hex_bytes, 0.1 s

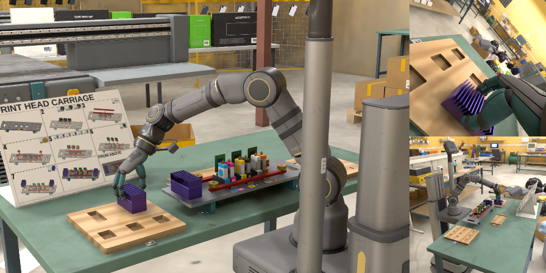R -201 512 1320, 0 100 0, -82 0 -58, 43, tips 13 11 105, 20 66 106, 5 66 106. Base. Camera 1390, 0 26 97, 100 1 0

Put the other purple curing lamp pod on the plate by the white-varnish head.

8028007EE8008008008CE7FF8567F48008107F48007D67F5800800800
